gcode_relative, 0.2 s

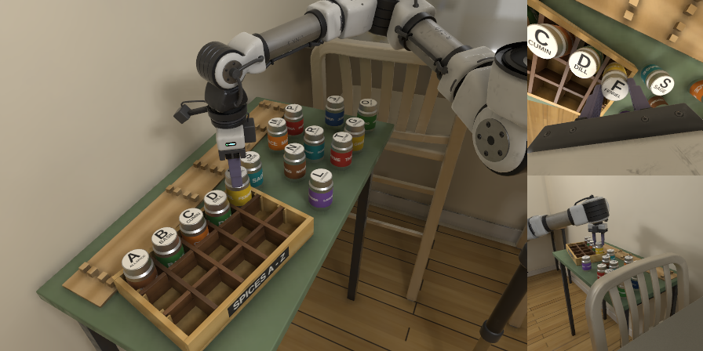R 686 96 109, 0 0 -100, 59 -81 0, 43. Base. Camera 297 578 585, 44 -65 -62, -86 -51 -7

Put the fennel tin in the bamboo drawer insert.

G91 G1 X-0.1 Y0.2 Z-13.2 A0.0 B0.0 C0.0 S34.3
